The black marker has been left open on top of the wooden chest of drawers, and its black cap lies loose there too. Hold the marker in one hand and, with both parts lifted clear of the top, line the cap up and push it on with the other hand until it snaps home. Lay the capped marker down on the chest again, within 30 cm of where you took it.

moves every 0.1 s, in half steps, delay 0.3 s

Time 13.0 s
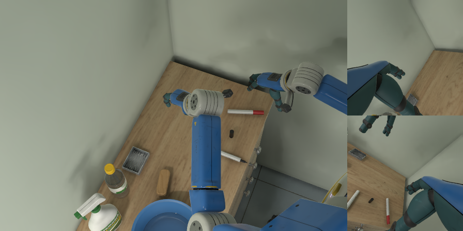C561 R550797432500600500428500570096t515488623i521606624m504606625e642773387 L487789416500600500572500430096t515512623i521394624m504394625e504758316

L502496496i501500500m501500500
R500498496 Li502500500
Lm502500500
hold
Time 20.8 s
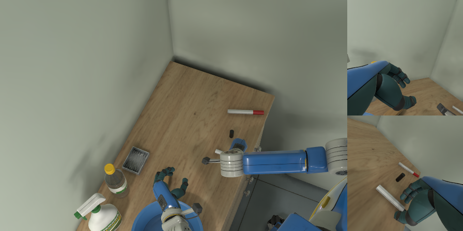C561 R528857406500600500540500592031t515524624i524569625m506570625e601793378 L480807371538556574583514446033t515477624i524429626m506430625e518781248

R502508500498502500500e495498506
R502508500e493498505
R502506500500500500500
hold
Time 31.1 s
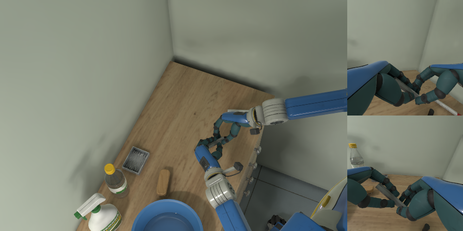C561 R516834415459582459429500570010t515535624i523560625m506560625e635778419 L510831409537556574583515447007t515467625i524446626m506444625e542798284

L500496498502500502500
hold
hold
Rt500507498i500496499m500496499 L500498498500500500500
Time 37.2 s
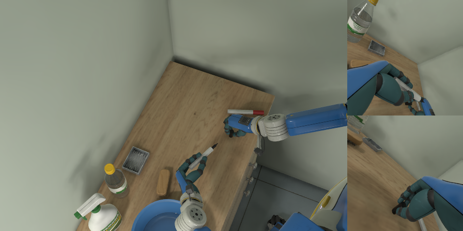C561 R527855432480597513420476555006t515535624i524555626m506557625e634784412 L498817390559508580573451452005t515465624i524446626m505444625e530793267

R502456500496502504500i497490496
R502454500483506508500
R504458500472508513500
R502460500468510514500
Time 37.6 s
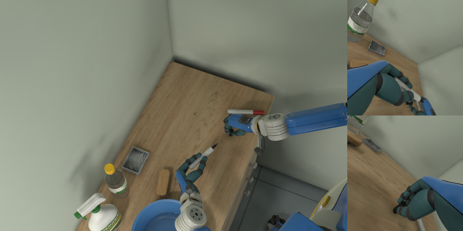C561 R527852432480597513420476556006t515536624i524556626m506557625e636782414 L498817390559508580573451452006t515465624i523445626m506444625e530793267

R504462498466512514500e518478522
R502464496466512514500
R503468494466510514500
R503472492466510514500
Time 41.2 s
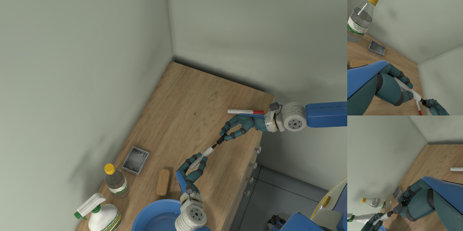C561 R519816409419509442453550573006t515535624i524556626m506557625e650784406 L498817389559508580573451452005t514465624i524447626m506444626e530793267

R491498489
R493498489
R493498491
R493496491
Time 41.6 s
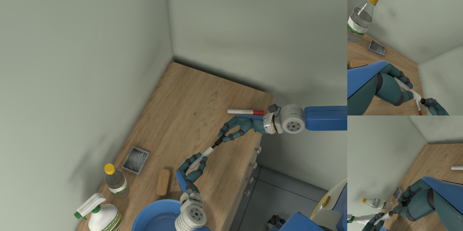C561 R517816407418509443454550573006t515535624i524556626m506557625e648786404 L498817390559508580573451452005t514465624i524447626m506444626e530793267

R493496491
R493498489
R491498489 Lt505479492m500509495
R491498491
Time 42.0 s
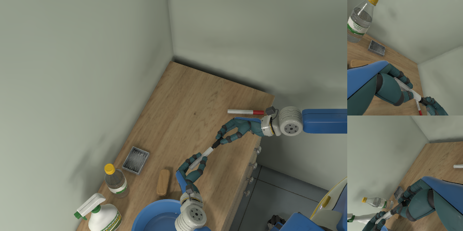C561 R515816406418509443454550573006t515535624i524556626m506557625e647787401 L498817390559508580573451452005t514465624i524447626m506444626e530793267

R493498491
R493496489t502519494i498489496
R502498500t503522492i497487495m499492497 L502498498
R504496500t503523491m499491496
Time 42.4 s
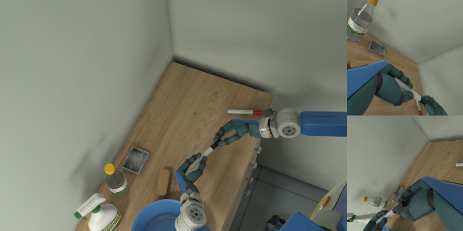C561 R514816404418509443454550574006t515535624i524556626m506557625e645789400 L498817389559508581573451452005t515465624i524446626m507444625e529793267

hold
Ri497486494 L502496500
hold
hold
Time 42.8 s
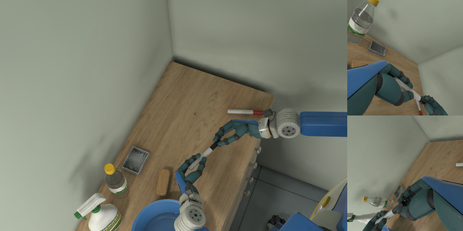C561 R514816404418509443454550573005t515536624i524556626m506557625e645788400 L498817389559508580573451452005t515465624i524446626m507444625e529793267

R497498494
R493498491
R491498489
R489496487
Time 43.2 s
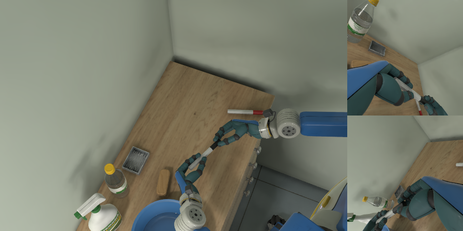C561 R514816404418509443454550573005t515536624i524555626m505557625e645789399 L498817389559508580573451452005t515465624i524446626m507444625e529793267

R488496485
R488496483
R486498480
R484498478
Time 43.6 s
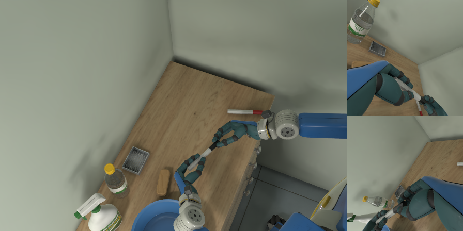C561 R512816403418509443454550574004t514537624i524555626m505557625e644790398 L497817389558508581573451452005t515465624i524446626m507444625e529793266

R482496478
R482494478 Lt505480493i496514494m499509497
Rt503521491i497487495m500490495 Lt502479492i497511495m499510496
R488494481
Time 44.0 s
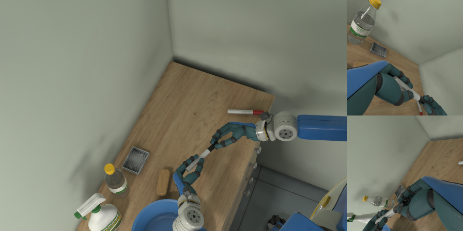C561 R511817402418509443454550574004t514537624i524556626m505557625e643791396 L496817388558509581573451452005t515465624i524446626m507444625e529793266

hold
hold
R488496483500498502500
R484496480
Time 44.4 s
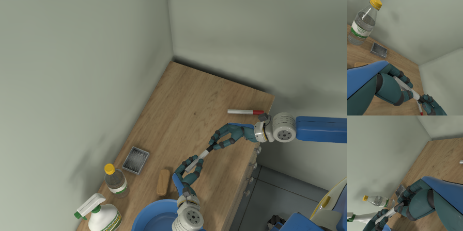C561 R510817401418510443455550574003t514539623i526556626m505558625e642791395 L496817388558509581573451453004t514464624i525446626m506443625e529793266

R482494478
R483494476
hold
hold
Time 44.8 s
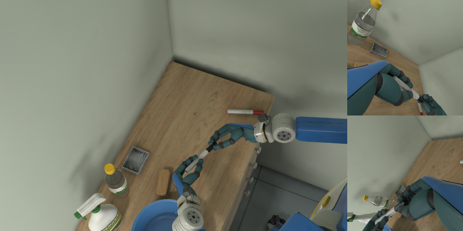C561 R510817401418510444455549574003t514540622i526556626m505559625e642791395 L496817388558509581573451453004t514463623i525445626m506443625e529793266

hold
R495494489
R501494492
R504494496
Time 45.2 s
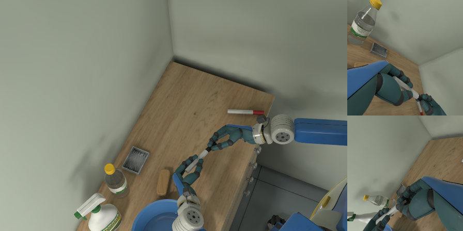C561 R509817400418510443455549574000t514542622i525553625m505561625e641792394 L496817388558509581573451453004t514463623i525445626m506443625e529793266

R504494498
R506494501
R508496503
hold
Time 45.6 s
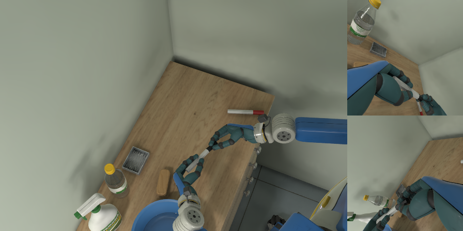C561 R510817401418509443454549574000t514542622i525553625m505561626e642791395 L497817388558508581573451452004t514463623i525445626m506443625e529793266

R502496498
hold
hold
Rt503512495i497493497m500489495
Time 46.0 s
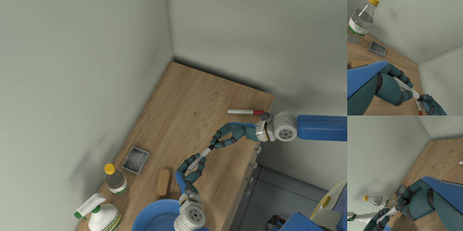C561 R511816402418509443454549574000t514542622i525553625m505561626e643790397 L498817389559508580573451452004t514463623i525445626m506443626e529793267

Rt501504499i499498499m500496499
R500498496498500500500t500499500i500501500m500501500
Rt500497500i500503500m500503500
Rt500495500i500505500m500505500
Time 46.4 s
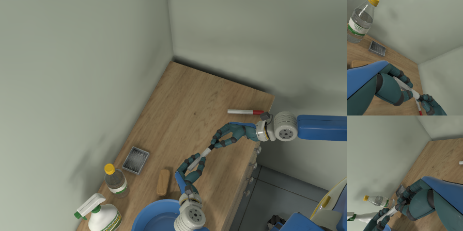C561 R511816402418509443454549574001t514542622i526554625m505561626e643790397 L498817389559508580573451452004t514463623i525445626m506443626e529793267

Rt501483502i500517500m501512499
R500496498t501485502i499519499m502512498
R502496500t501488502i499518499m502510498
R509498507502500500500i497508500m502502500
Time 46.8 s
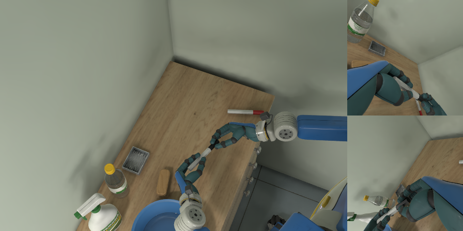C561 R511816401418508443454550573014t514536622i526560625m505568626e643790397 L498817389559508580573451452004t514463623i525445626m506443626e529793267

R516498516i499499501m500496501
R526498523t500499500i499495501m500494501
R529496527
R529498527
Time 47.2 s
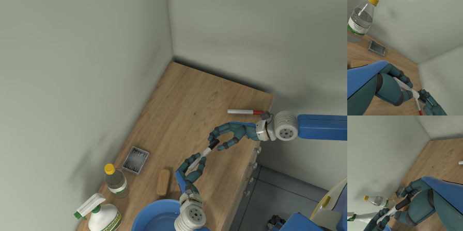C561 R512816403418509443454549574037t515524624i524576625m507576625e644789398 L498817389559508580573451452004t514463623i525445626m506443626e529793267

R525498525i500499500m500499500
R517498514t500499500
hold
R502496498
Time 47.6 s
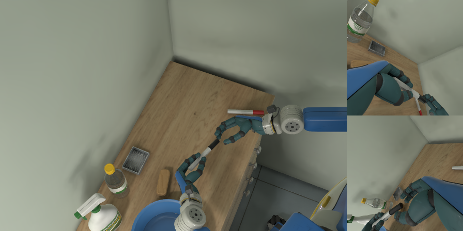C561 R517816408418509443454549574033t515524624i524571625m506571625e648786403 L498817389559508580573451452004t514463623i525445626m506443626e529793267

hold
Rt501500500
Rt515505501i501511501m500505501
Rt540525493i502533497m500526504
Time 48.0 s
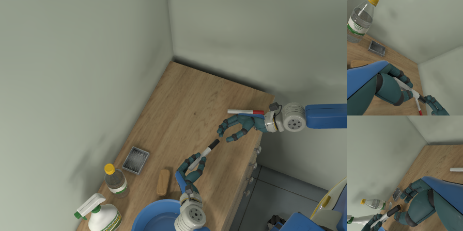C561 R519816409418509443454549574033t515523624i524571625m506571625e650784406 L498817389559508580573451452004t514463623i525445626m506443626e529793267

Rt551546477i502554486m499548499
Rt538561461i502558474m498564485
Rt503562454i501541475m498551479
Rt487542467i500519484m499530482
